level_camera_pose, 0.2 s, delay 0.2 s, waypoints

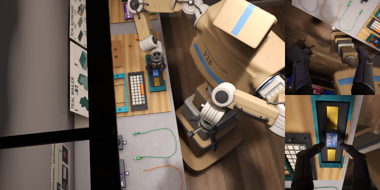R 28 1578 894, 1 100 2, 100 -1 9, 41, tips 0 -29 146, 0 28 146. L 201 1160 362, 0 100 0, -56 0 83, 126, tips 0 75 146, 0 -74 147. Base. Camera 1633, -3 91 42, 100 3 0
R507894474501600502600499509041t500500500i500500500 L550790341500600500444500583126t500500500i500500500 B500500500

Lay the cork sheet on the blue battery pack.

R507890473501600501600499509041i500501500 L550790340500600500444500583126
